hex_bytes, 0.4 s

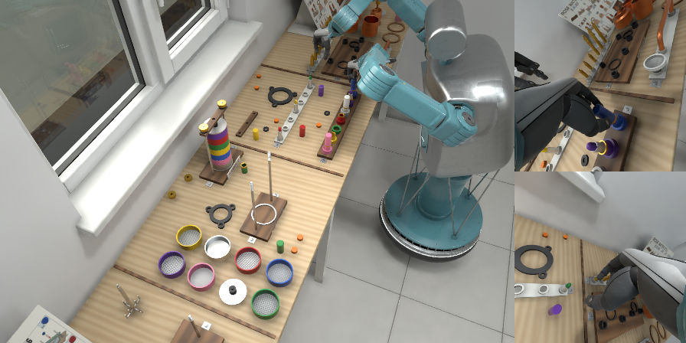R 203 994 1448, 0 100 0, -50 0 87, 24, tips 15 19 125, 15 74 126, 7 44 74. L 337 1092 1374, 0 100 1, 50 1 -87, 10, tips 15 -33 123, 15 -71 125, 7 -45 63. Base. Camera 1177, -4 76 64, 100 5 0

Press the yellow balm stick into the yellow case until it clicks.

800800800800800800BF18008008008008008008008008006EB8315E0800800800BCF80086B80E8027F88017F3810874800800800
